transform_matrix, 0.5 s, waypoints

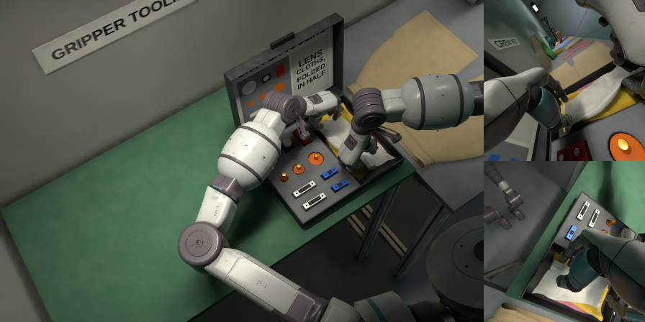R 647 -6 82, 16 -52 -84, -22 81 -54, 33, tips 21 32 153, 30 84 154, 6 85 154. L 808 55 78, 7 -24 -97, -32 91 -25, 32, tips 22 -32 153, 30 -84 155, 6 -84 155. Base. Camera -41 510 1490, 48 -10 -87, -27 -96 -4
right matrix: -0.962 -0.219 0.161 0.647 -0.271 0.812 -0.517 -0.006 -0.017 -0.542 -0.841 0.082; gripper: 0.033; thumb: 0.021 0.032 0.153; index: 0.030 0.084 0.154; middle: 0.006 0.085 0.154
left matrix: -0.944 -0.323 0.074 0.808 -0.331 0.912 -0.241 0.055 0.010 -0.252 -0.968 0.078; gripper: 0.032; thumb: 0.022 -0.032 0.153; index: 0.030 -0.084 0.155; middle: 0.006 -0.084 0.155
base: 0.000 0.000 0.000

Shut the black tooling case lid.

right matrix: -0.962 -0.219 0.161 0.644 -0.271 0.812 -0.516 0.002 -0.017 -0.541 -0.841 0.118; gripper: 0.032
left matrix: -0.944 -0.323 0.073 0.797 -0.331 0.912 -0.241 0.057 0.011 -0.251 -0.968 0.115; thumb: 0.022 -0.031 0.153; index: 0.030 -0.085 0.155; middle: 0.005 -0.084 0.154
